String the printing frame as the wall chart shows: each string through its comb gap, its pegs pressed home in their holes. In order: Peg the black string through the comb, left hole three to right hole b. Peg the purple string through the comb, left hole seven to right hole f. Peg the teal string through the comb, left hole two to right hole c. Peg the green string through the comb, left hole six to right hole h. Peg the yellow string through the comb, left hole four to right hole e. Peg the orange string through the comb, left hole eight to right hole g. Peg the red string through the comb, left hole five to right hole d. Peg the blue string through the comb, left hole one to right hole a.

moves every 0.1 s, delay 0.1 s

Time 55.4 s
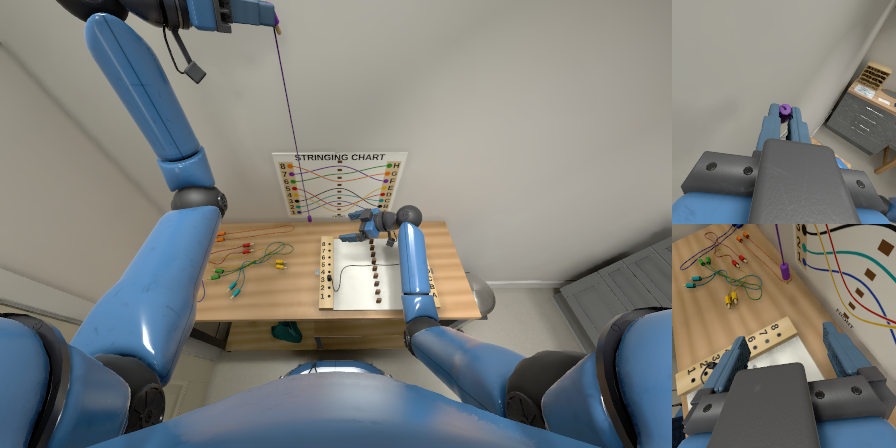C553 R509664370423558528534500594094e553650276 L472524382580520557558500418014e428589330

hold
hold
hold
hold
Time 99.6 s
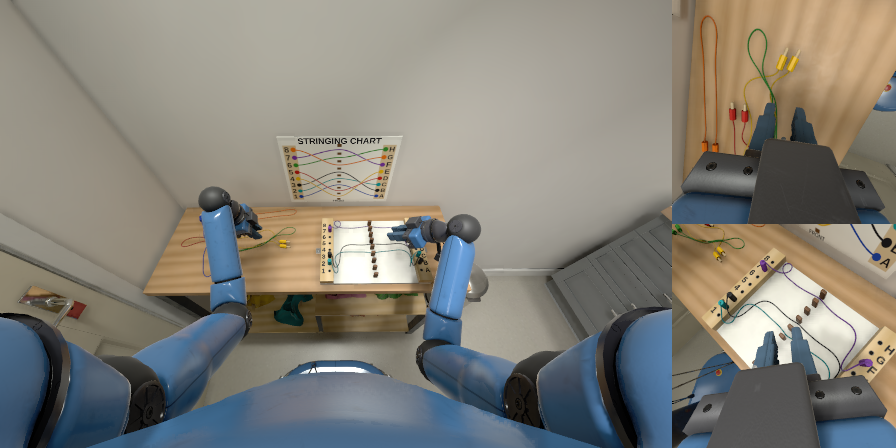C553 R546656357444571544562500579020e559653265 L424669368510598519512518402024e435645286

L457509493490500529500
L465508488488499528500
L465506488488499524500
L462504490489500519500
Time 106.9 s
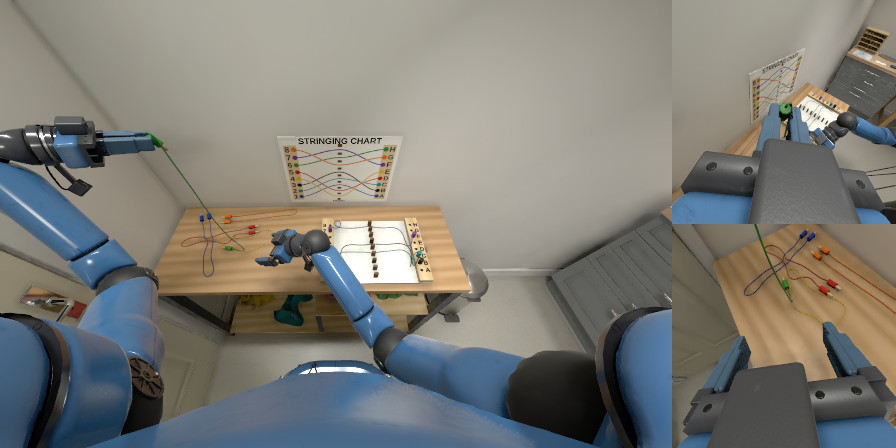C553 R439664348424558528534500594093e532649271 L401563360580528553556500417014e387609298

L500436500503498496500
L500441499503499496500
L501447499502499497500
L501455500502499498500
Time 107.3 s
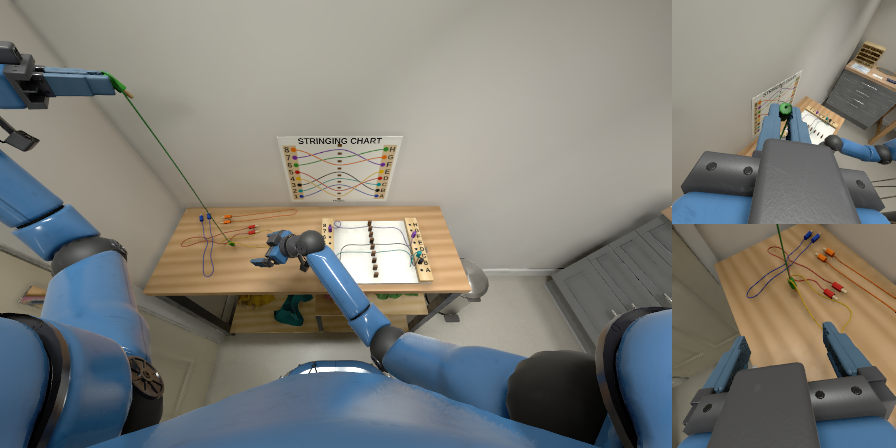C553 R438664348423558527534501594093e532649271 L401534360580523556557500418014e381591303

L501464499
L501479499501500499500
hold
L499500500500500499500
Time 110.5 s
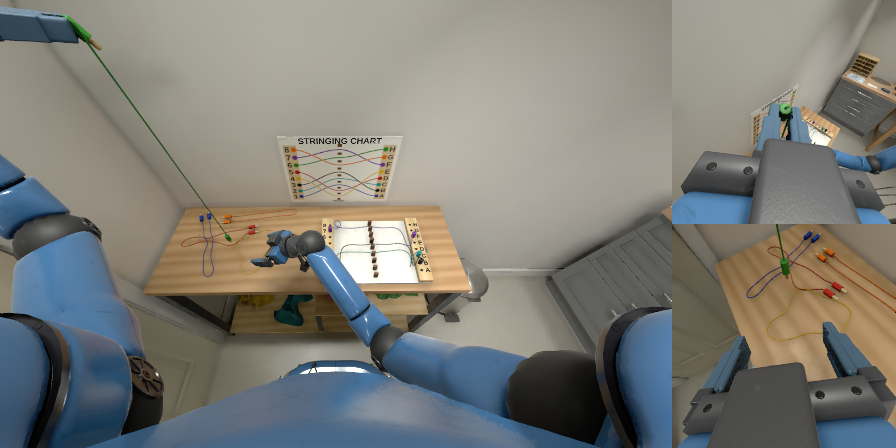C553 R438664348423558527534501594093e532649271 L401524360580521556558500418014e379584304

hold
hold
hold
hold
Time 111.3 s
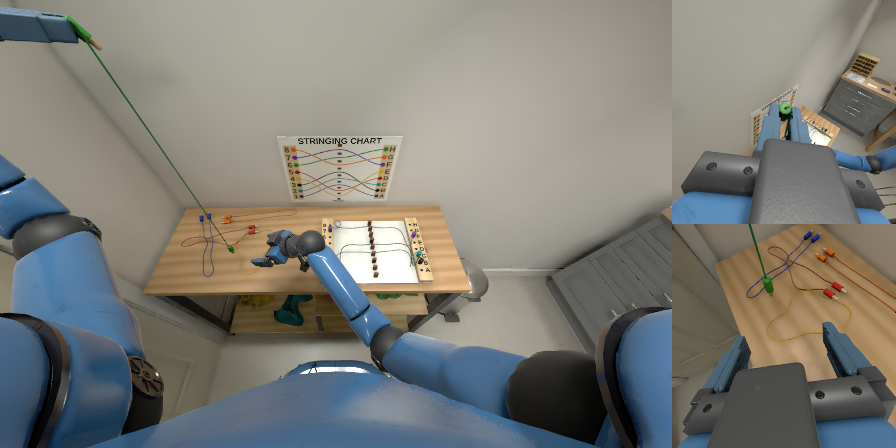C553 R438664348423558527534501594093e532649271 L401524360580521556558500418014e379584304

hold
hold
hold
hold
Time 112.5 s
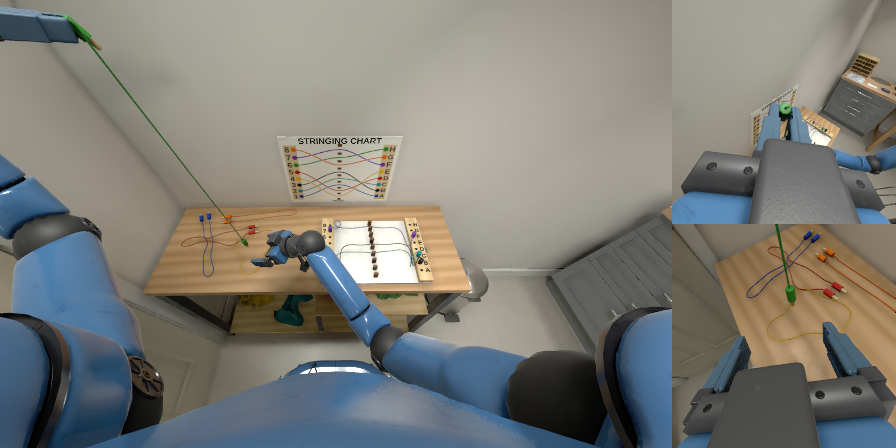C553 R438664348423558527534501594093e532649271 L401524360580521556558500418014e379584304

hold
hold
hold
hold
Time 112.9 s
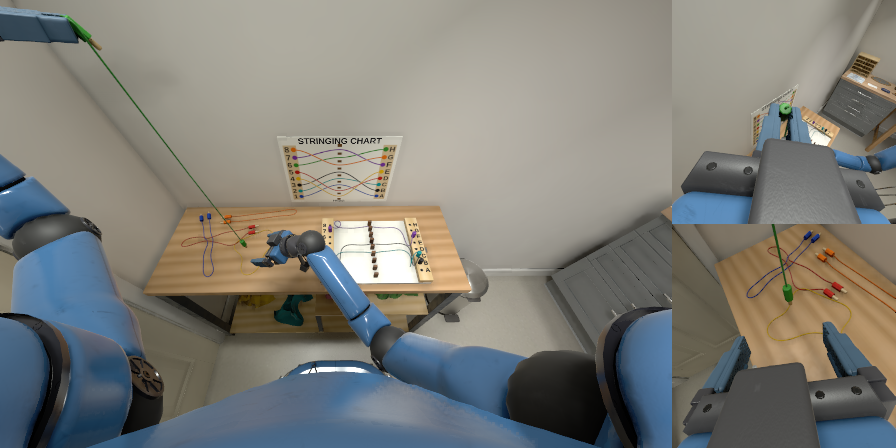C553 R438664348423558527534501594093e532649271 L401524360580521556558500418014e379584304

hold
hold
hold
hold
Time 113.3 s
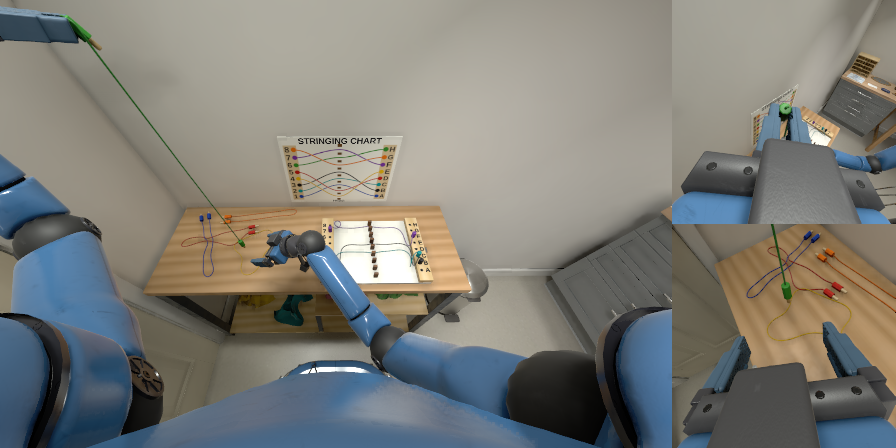C553 R438664348423558527534501594093e532649271 L401524360580521556558500418014e379584304

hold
L500502500
L500513500
L500526500
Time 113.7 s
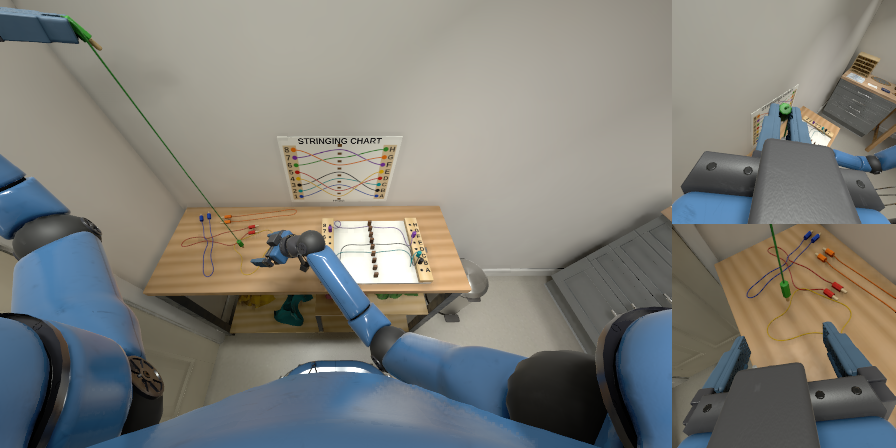C553 R438664348423558527534501594093e531649271 L401525360580521556558500418014e380586304

L500536499
L500540499
L500535500
L500527500
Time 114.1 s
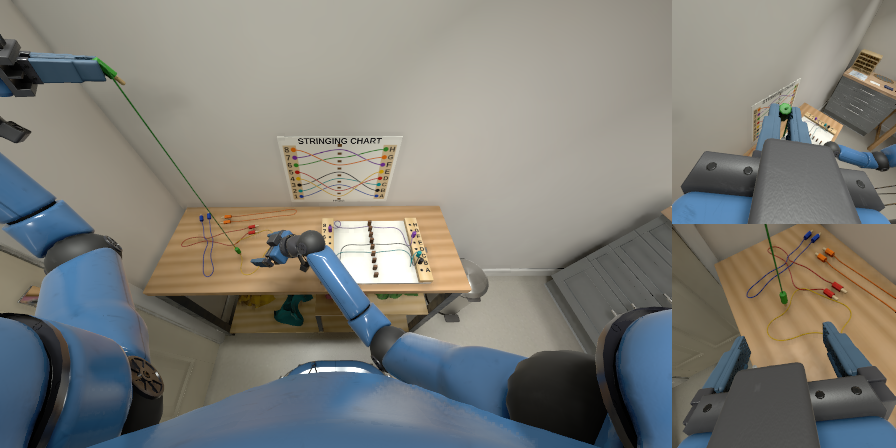C553 R438665348423558527534501594093e532649271 L401541360580521557558500418014e383600301

L501520499
L501516499
L500512500
L500509500
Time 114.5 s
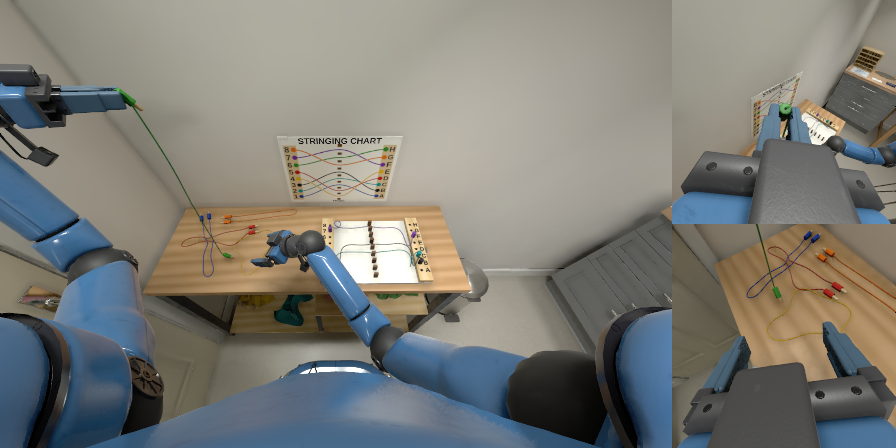C553 R438664348423558527534501594093e531649271 L401550360580521556558500418014e385606299

L500505500
hold
hold
hold
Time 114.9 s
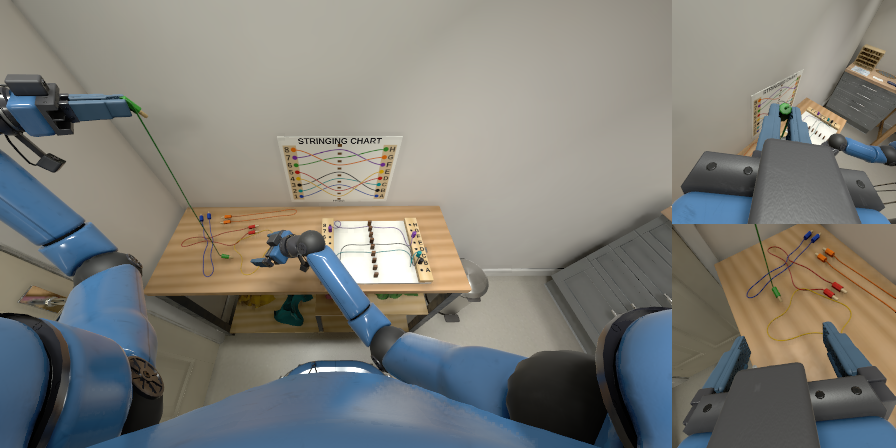C553 R438664348423558527534501594093e532649271 L401552360580521556558500418014e386607298

hold
hold
hold
hold
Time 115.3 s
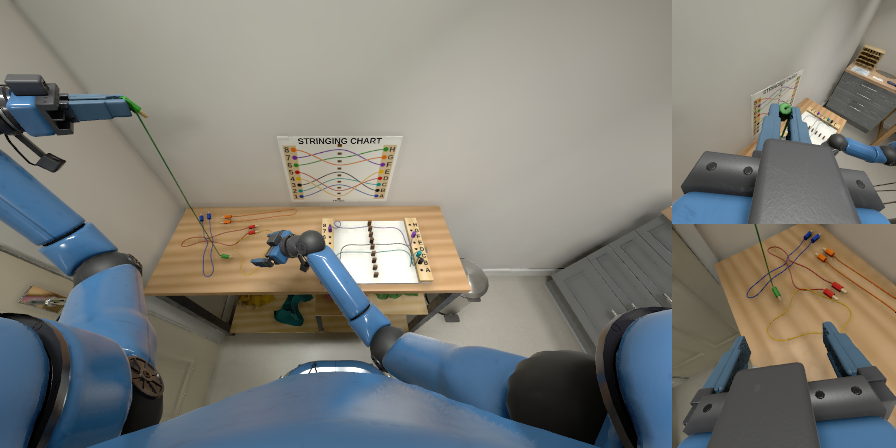C553 R438664348423558527534501594093e532649271 L401552360580521556558500418014e386607298

hold
hold
hold
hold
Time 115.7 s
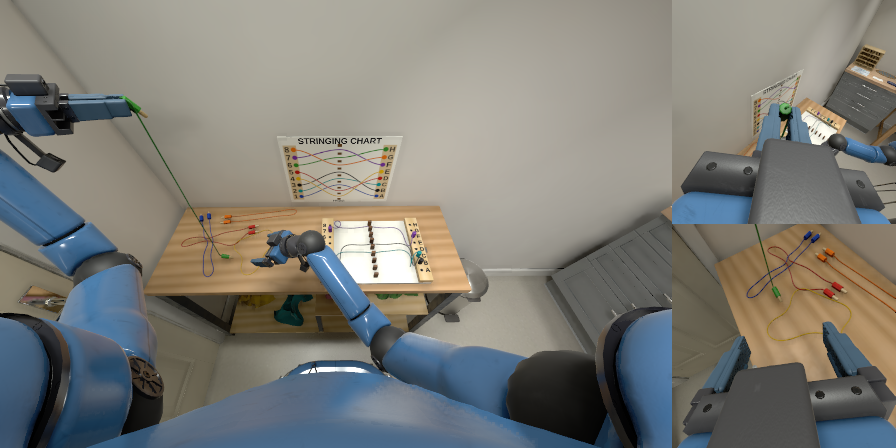C553 R438664348423558527534501594093e532649271 L401552360580521556558500418014e386607299

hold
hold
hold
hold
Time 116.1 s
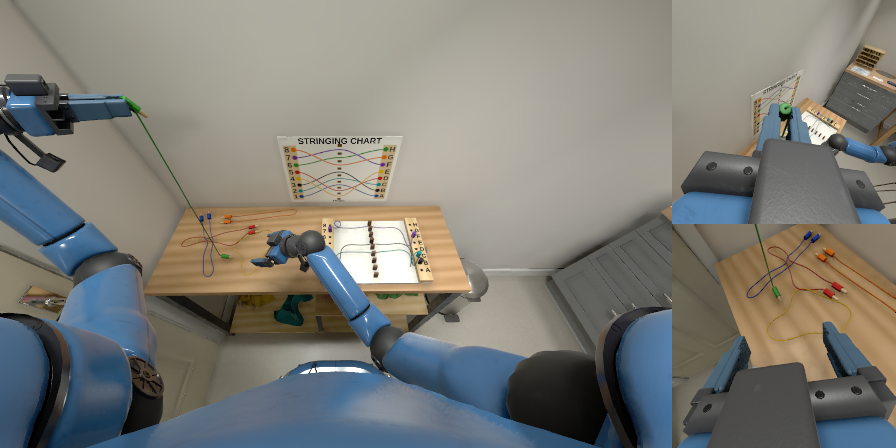C553 R438664348423558527534501594093e532649271 L401552360580521556558500418014e386607298

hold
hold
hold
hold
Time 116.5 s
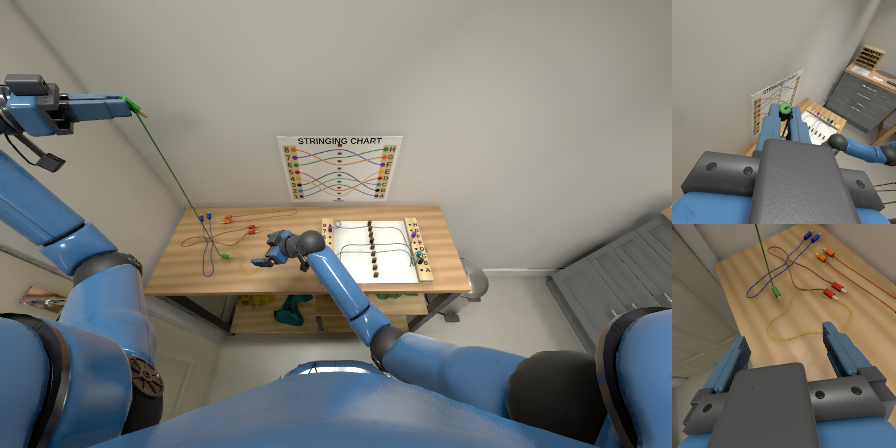C553 R438664348423558527534501594093e532649271 L401552360580521556558500418014e386607298

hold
L494499499
L488499499
L483499498
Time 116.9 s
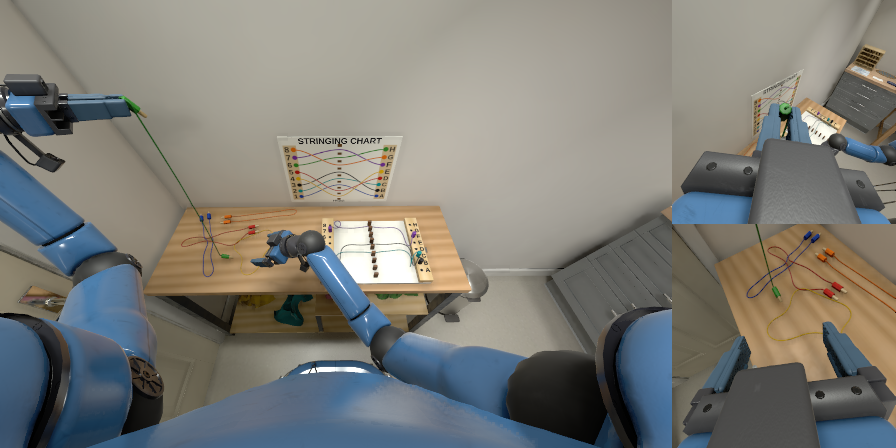C553 R438664348423558527534501594093e531649271 L399552360580521556557500418014e384606298

L480497498
L482494499
L487490499
L494486499
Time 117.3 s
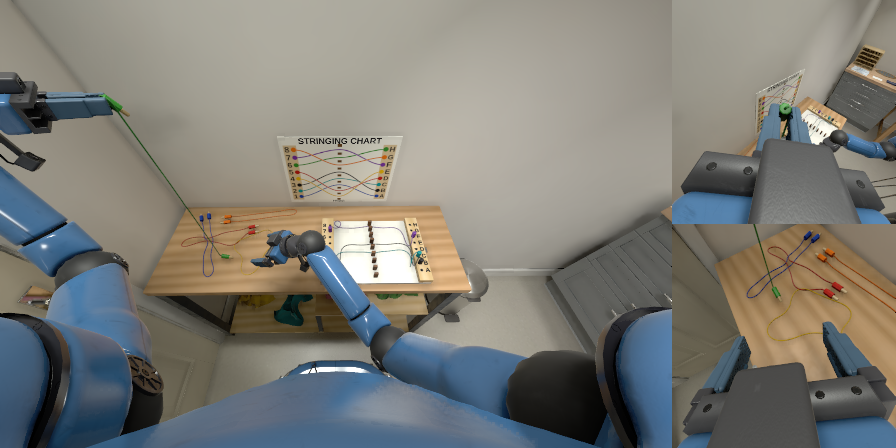C553 R438665348423558527534501594093e532649271 L392550360580521556557500418014e381601297

L499482500
L501478500
L501474500
L500472500
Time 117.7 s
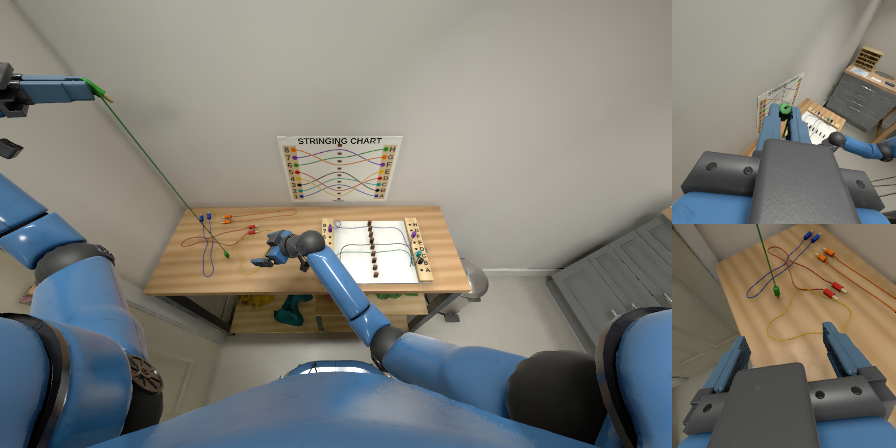C553 R438664348423558527534501594093e531649271 L391541360580521556557500418014e378594299

L500470500
L501470499
L501472499
L501479500
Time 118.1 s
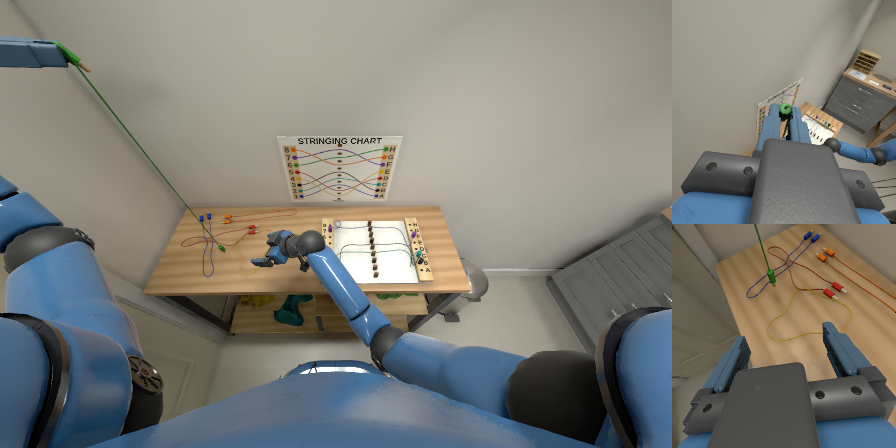C553 R438664348423558527534501594093e532649271 L391527360580521556557500418014e376583300

L500487500
L500494500
hold
hold
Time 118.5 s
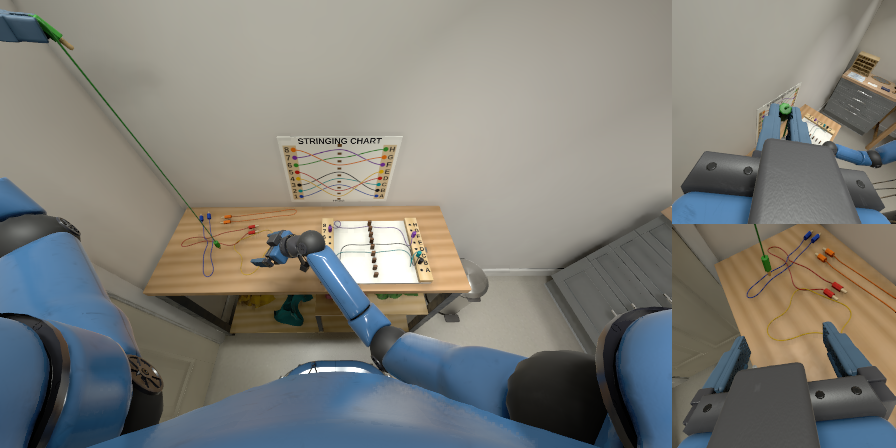C553 R438664348423558527534501594093e531649271 L391524360580521556558500418014e375580301

hold
hold
hold
hold
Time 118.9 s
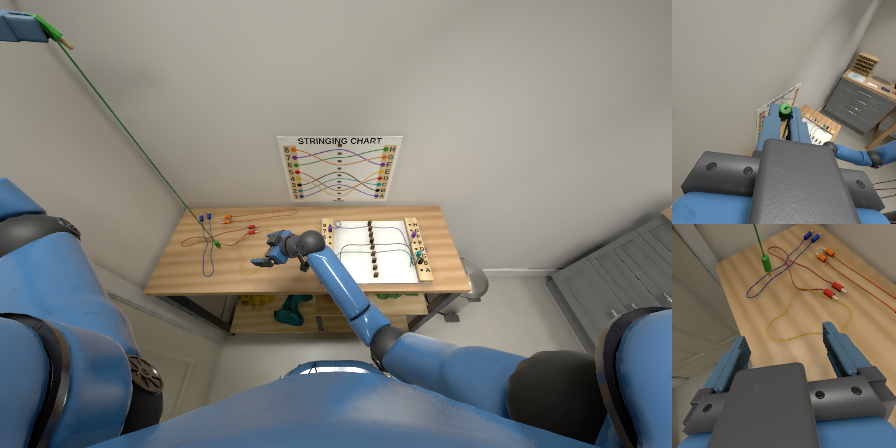C553 R438664348423558527534501594093e532649271 L391524360580521556558500418014e375580301

hold
hold
hold
hold
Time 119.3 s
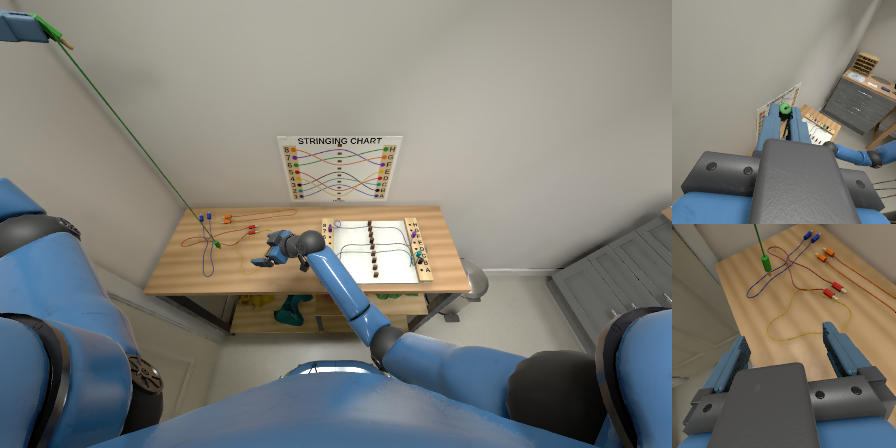C553 R438664348423558527534501594093e532649271 L391524360580521556558500418014e375580301

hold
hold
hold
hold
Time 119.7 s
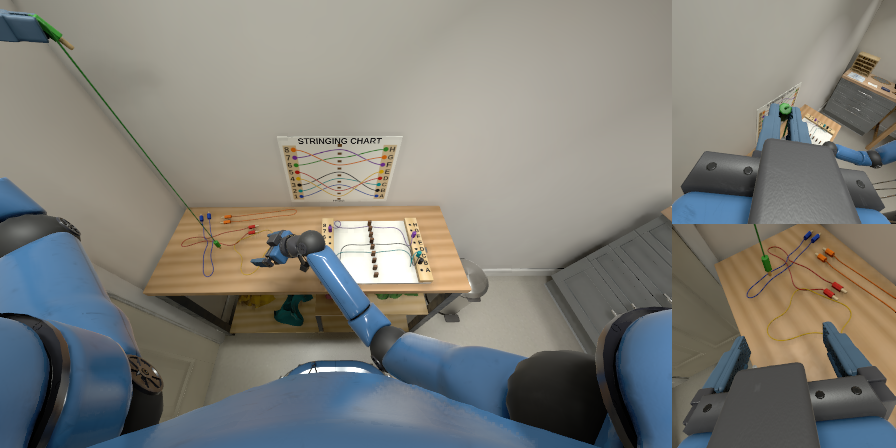C553 R438664348423558527534501594093e532649271 L391524360580521556558500418014e375580301

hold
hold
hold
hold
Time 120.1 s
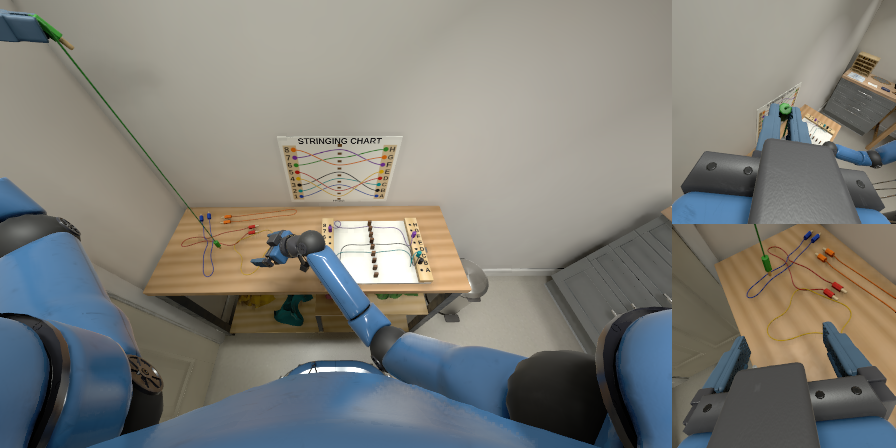C553 R438664348423558527534501594093e532649271 L391524360580521556558500418014e375580301

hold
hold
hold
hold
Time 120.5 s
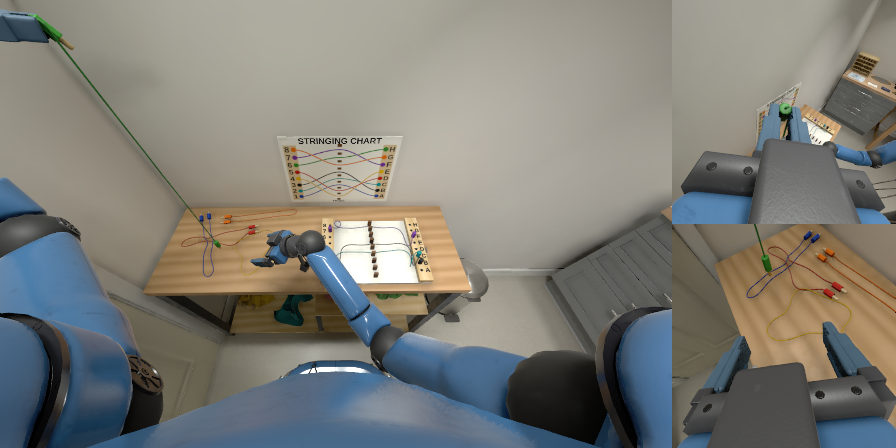C553 R438664348423558527534501594093e532649271 L391524360580521556558500418014e375580301

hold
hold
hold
R488501502501502500468
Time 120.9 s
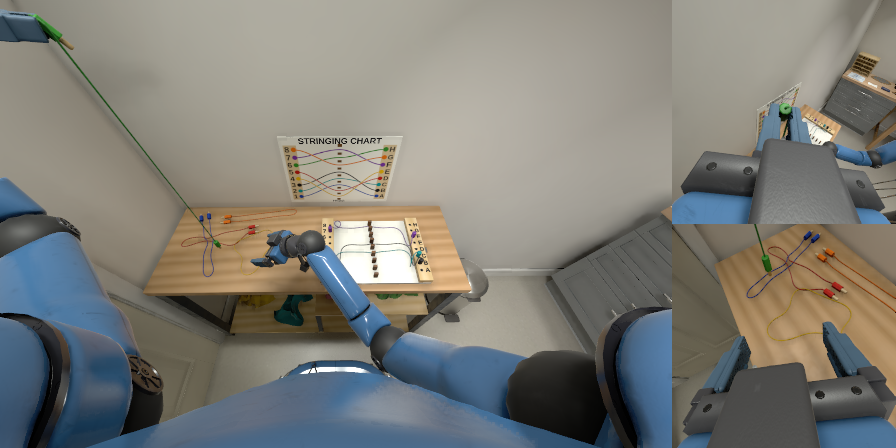C553 R438664348423558527534501594093e532649271 L391524360580521556558500418014e375580301

R474504504501504500500
R463506506501506500500
R456507508500507500500
R451507510500507500500
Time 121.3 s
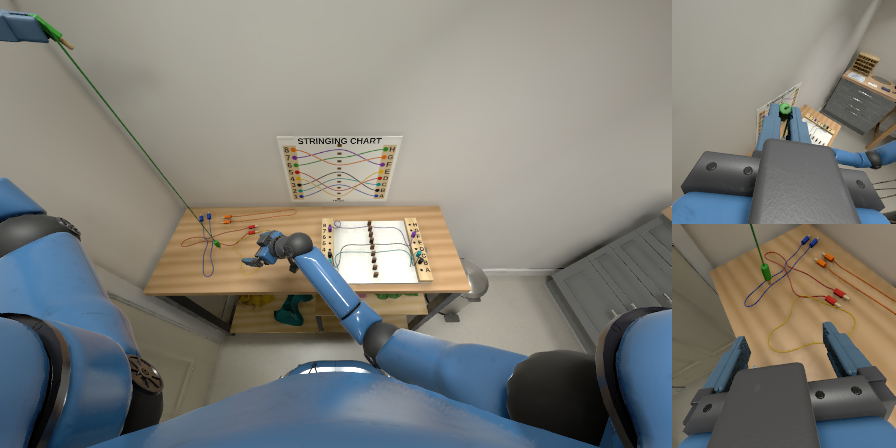C553 R425667350425557533540500592082e522645275 L391524360580521556558500418014e375580301

R450507512500507500500
R455507516500508500500
R461506520501508500500
R470505519501505500500
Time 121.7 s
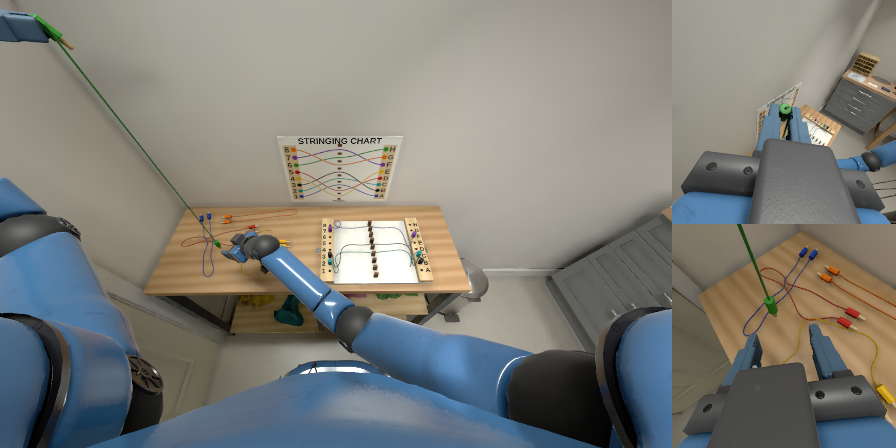C553 R404670357429558541550500586061e506632283 L391524360580521556558500418014e376580301

R476503513500503501500
R480501503500501500500
R483500494500499500500
R490500494
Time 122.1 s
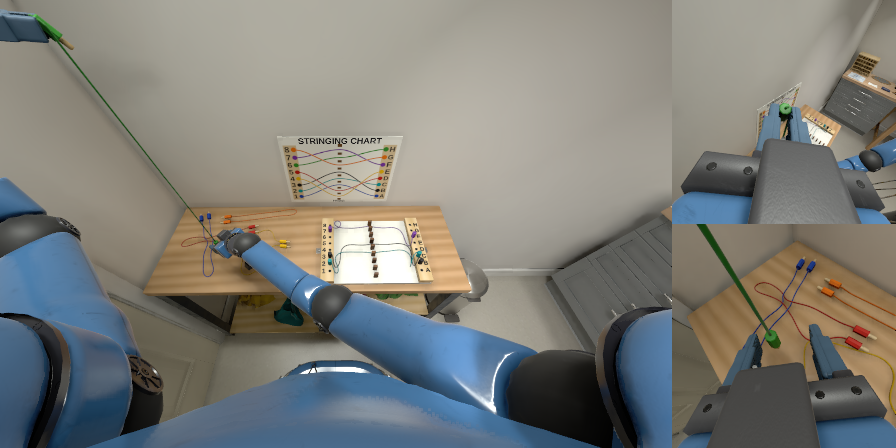C553 R393672360430557543553500585061e496622287 L391524360580521556558500418014e376580301

hold
hold
hold
hold
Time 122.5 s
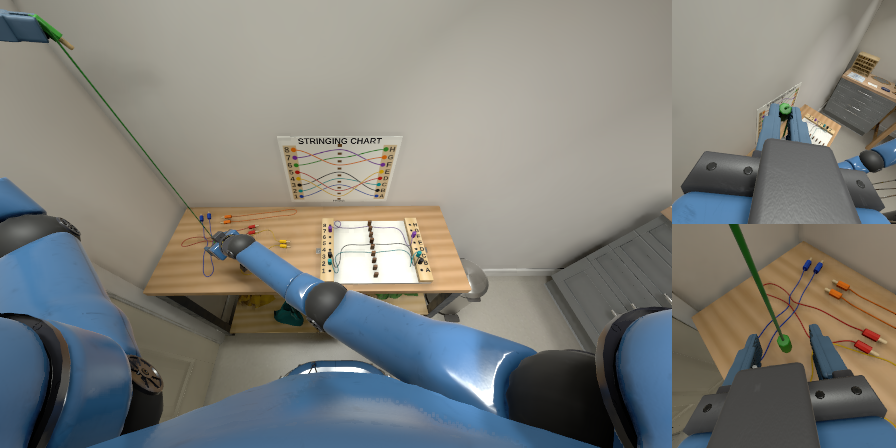C553 R392672360430557543553500585061e496621287 L391524360580521556558500418014e375580301

R500499500
hold
R499499500
hold
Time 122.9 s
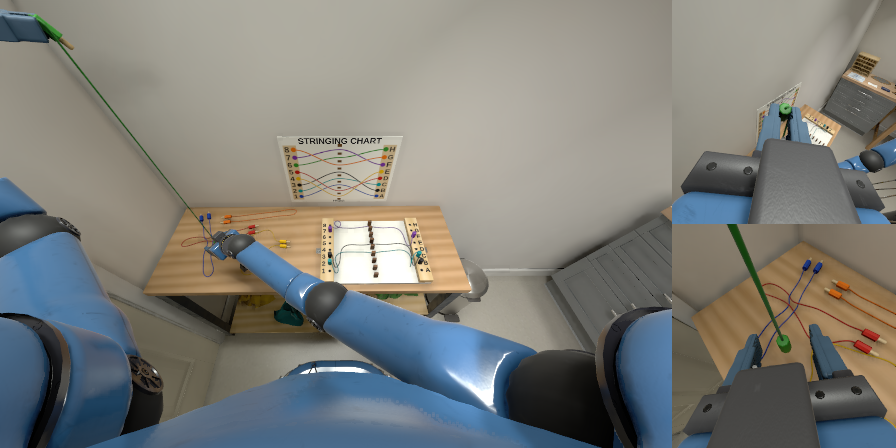C553 R392672360430557543553500585061e495620288 L391524360580521556558500418014e376580301

R500499500
R501500500
hold
R501500499500500500460
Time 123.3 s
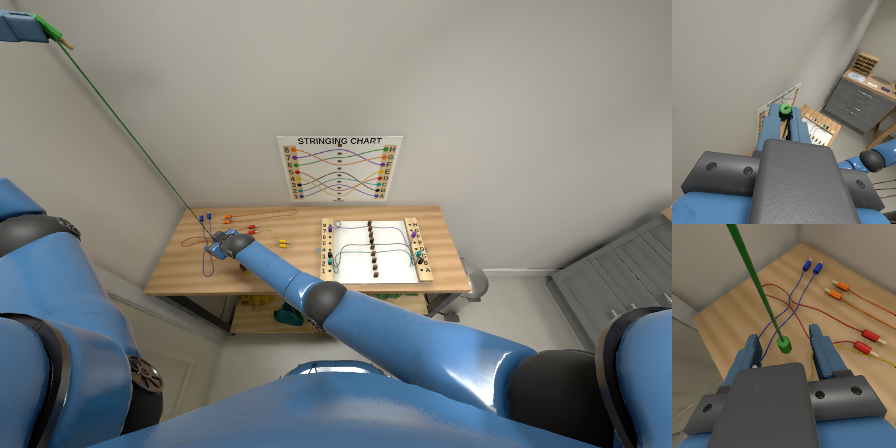C553 R392672360430557543553500585061e495620288 L391524360580521556558500418014e375580301

R503501498500500499460
R503501498500500499460
R502500499500500500460
R501500499500500500460
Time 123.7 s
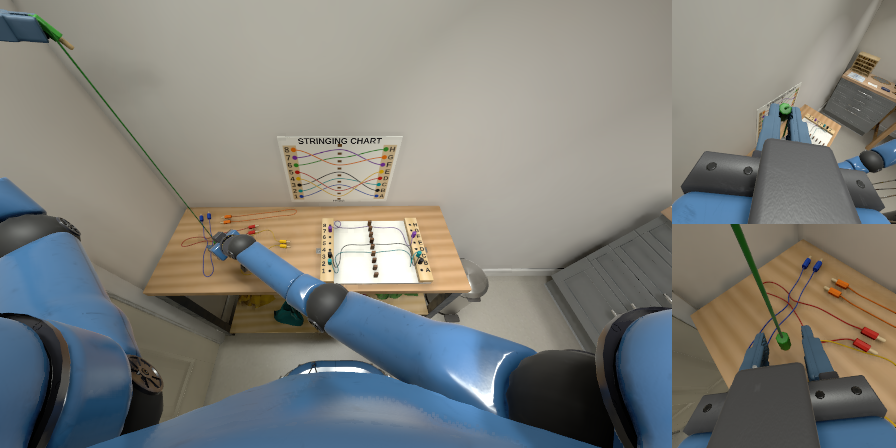C553 R393672359431557543553500585029e496622287 L391524360580521556558500418014e375580301

R500499500500500500471
R500499500
hold
hold
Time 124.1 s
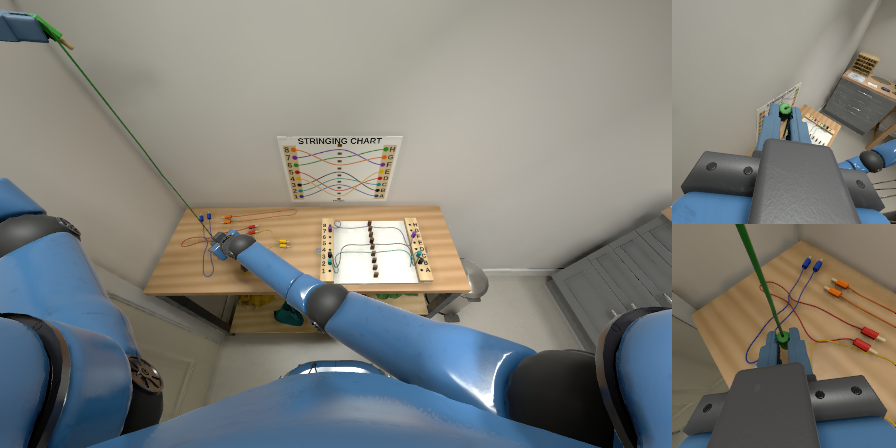C553 R393672359431558543553500585014e496622287 L391524360580521556558500418014e375580301

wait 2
R509493504 L505508502499500501500
R519485507500501500500 L509517505499499502500
R530478509499502500500 L515525508498498502500
R539474511499502501500 L519530510497498503500
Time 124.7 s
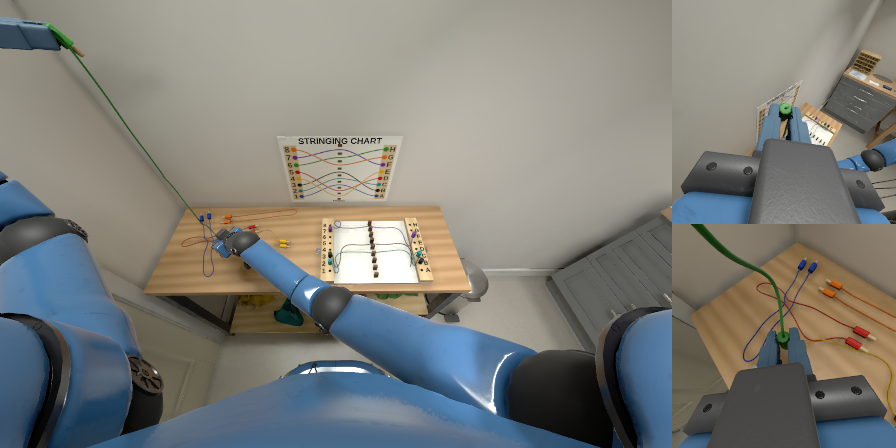C553 R399668361431558544553500584014e503629285 L393529361579523557559500419014e379586302

R548472513500503501500 L522534511497499504500
R554471513500503500500 L524536512497498504500
R557473514500503500500 L526536513497498504500
R559476514500503500500 L527536512497498504500
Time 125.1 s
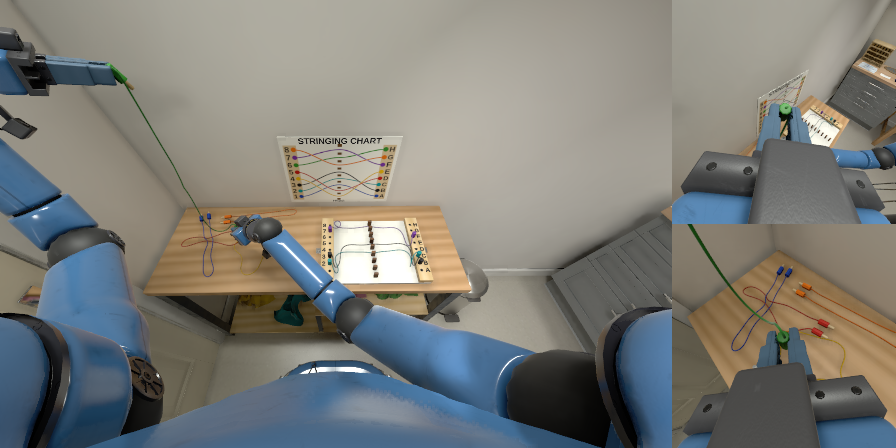C553 R424654367433557547558500582014e516639283 L405546367575531558561500421014e387599305

R560478514 L527535512497498504500
R560480514500502500500 L527535512497498504500
R561483514500503500500 L528534511497498503500
R562485513500503500500 L528534511497498503500
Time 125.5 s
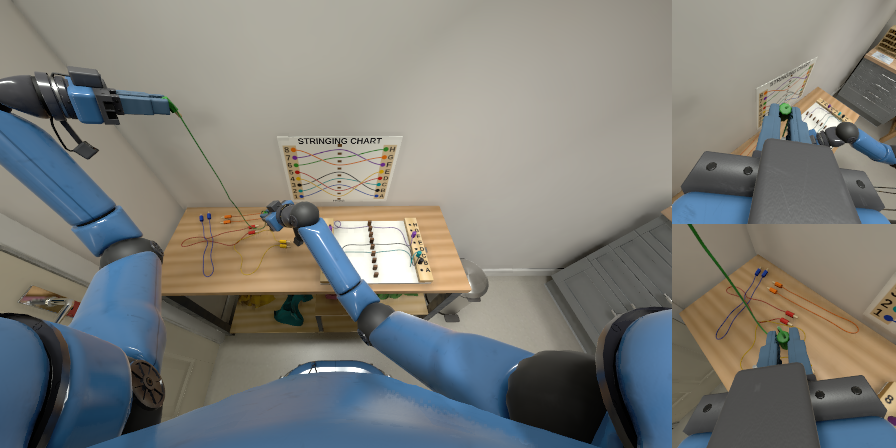C553 R447646372434557549560500580014e528644282 L416561372572537559563500423014e398611307

R563486513500502500500 L528533510498499504500
R563488512500502500500 L528533510498499504500
R563489511500503500500 L528533509497498503500
R564491511 L529534509497498503500
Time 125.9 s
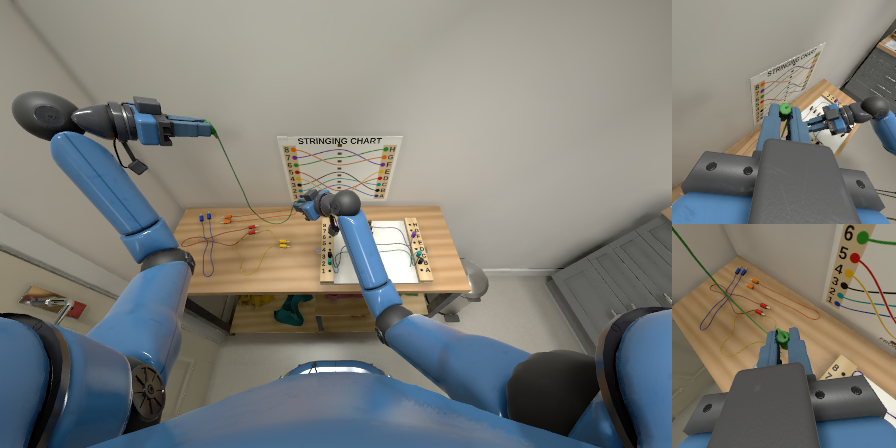C553 R475640377436557552563500578014e539646282 L428576377568543559565500424014e410621307

R564493511500502499500 L529534508497498503500
R564494510500503499500 L529534507497498502500
R565495509 L529534507498498502500
R565497508499502500500 L529534507498499503500
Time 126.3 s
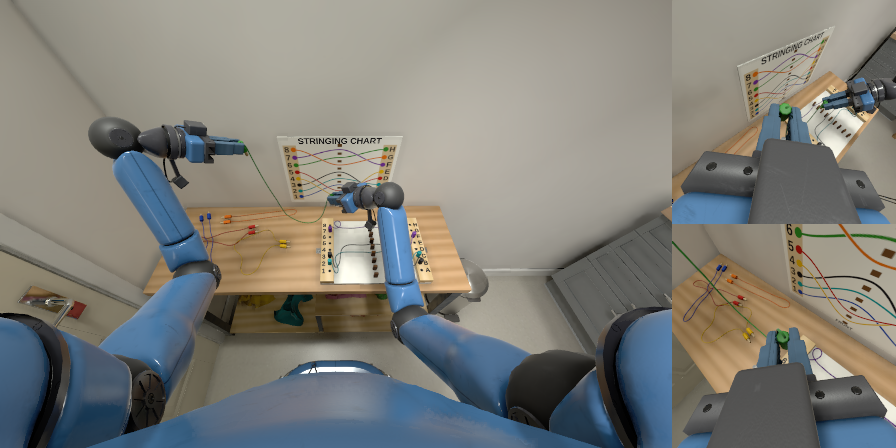C553 R507636382438557554566500575014e549647284 L443593381565548559568500427014e422630303

R564498508500502500500 L529534506497499503500
R565499507500502500500 L529534505498499503500
R565501506500502500500 L529535504498498502500
R565502505500502500500 L529535503498498502500
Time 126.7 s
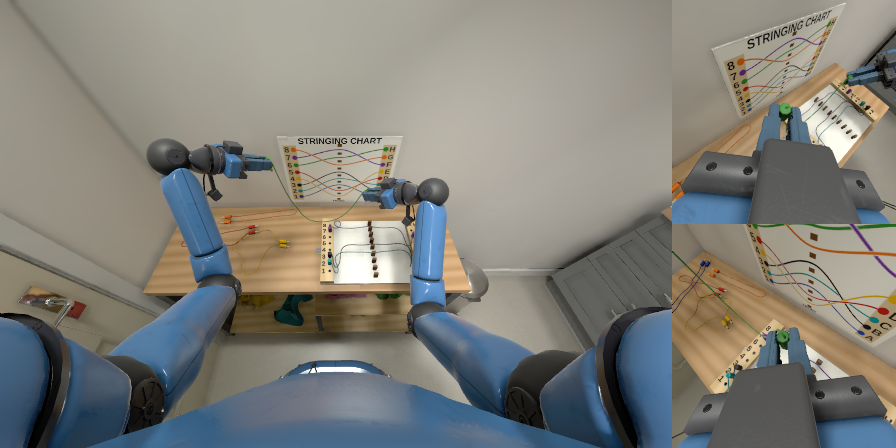C553 R533636384440557555568500574014e560646286 L454607383562552559569500427014e432638297

R564503504500502500500 L529535503498499502500
R564503504 L528536503498499502500
R564505503500501499500 L528536502
R562506502500502499500 L528535501499499501500
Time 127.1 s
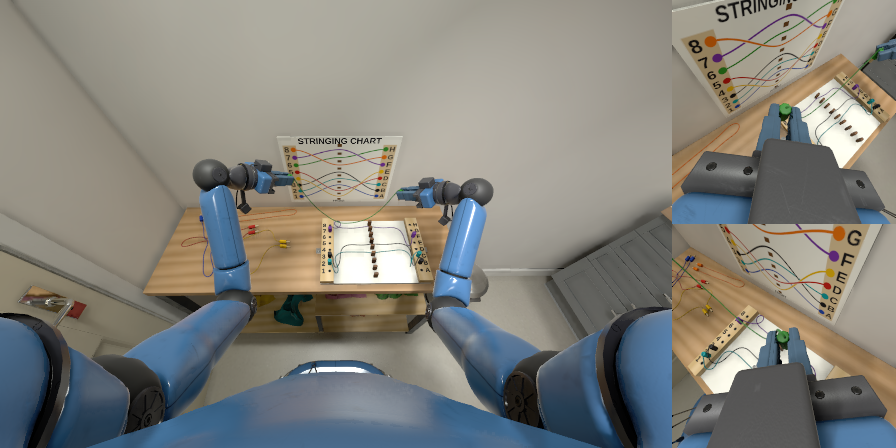C553 R565638386441557557569500572014e572642288 L469625384559556558570500429014e440644290

R556506501 L525533500
R549505501 L522528500
R539503500 L517523499
R529502499 L512517499500500501500
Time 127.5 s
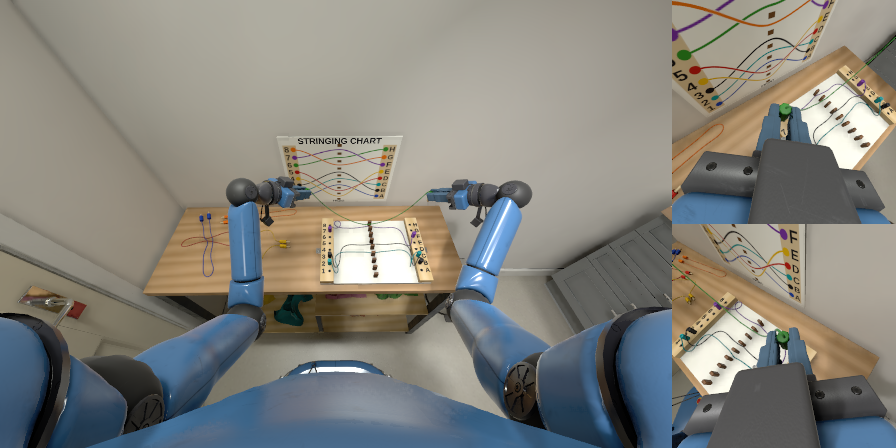C553 R587640386442557557570500571014e582638290 L479638385558557558571500429014e445647283

R516502499 L507509499
R505500500 L502502500
hold
hold
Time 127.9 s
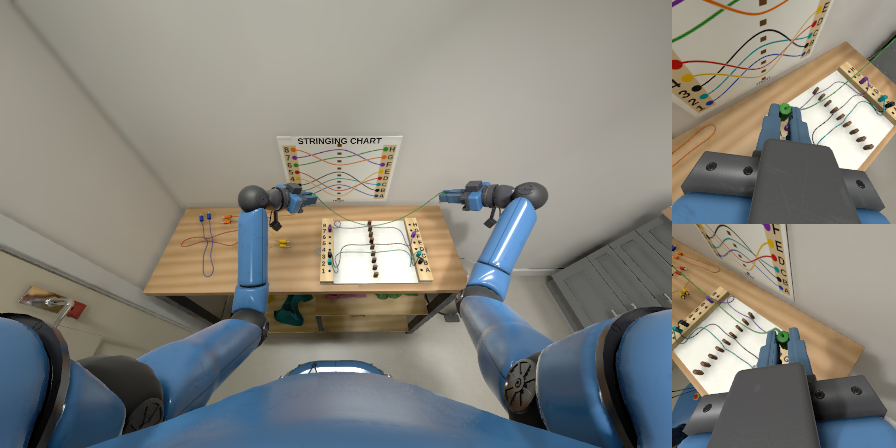C553 R592641386442558557570500571014e584636291 L481641385558558558571500429014e446648282

hold
hold
hold
R500501499
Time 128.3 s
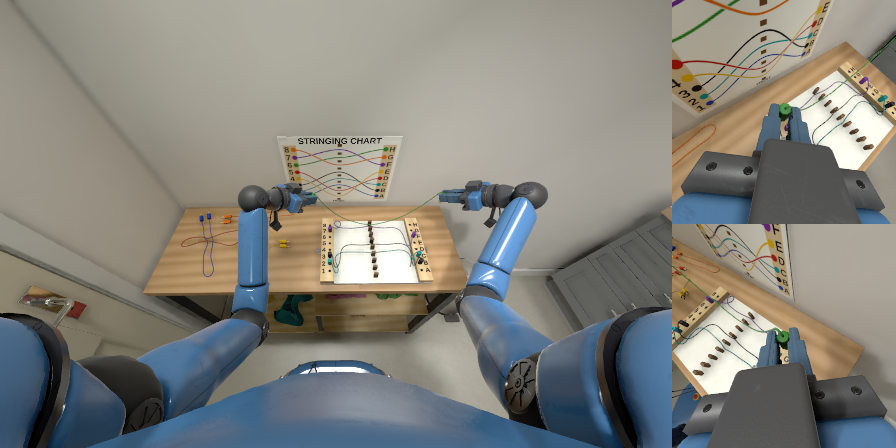C553 R592641386442558557570500571014e584637291 L481640385558557558571500429014e446648282

hold
hold
hold
hold
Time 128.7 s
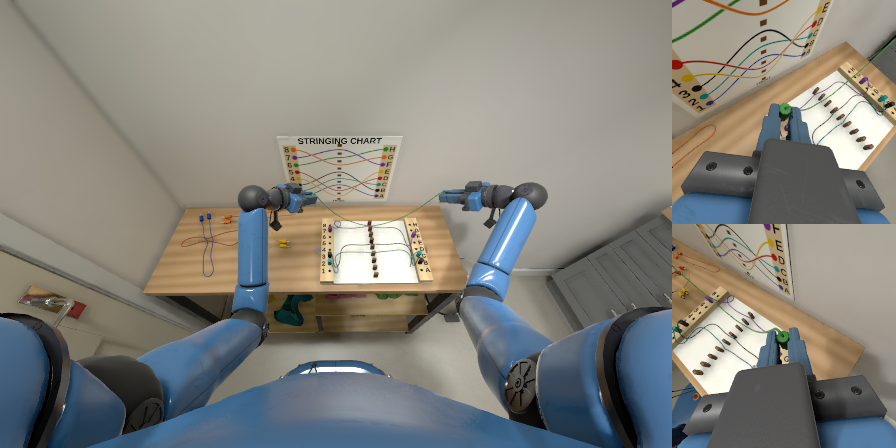C553 R592641386442558557570500571014e584637291 L481640385558557558571500429014e446648282

hold
hold
hold
hold
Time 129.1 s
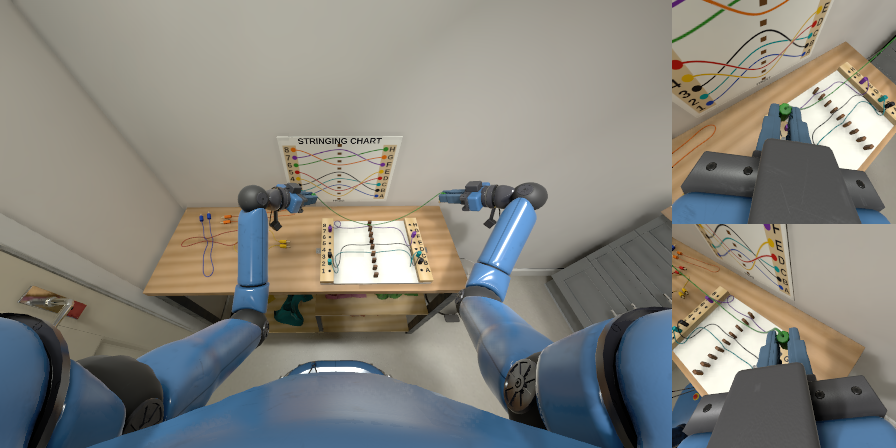C553 R592641386442558557570500571014e584637291 L481640385558557558571500429014e446648282

hold
hold
hold
hold
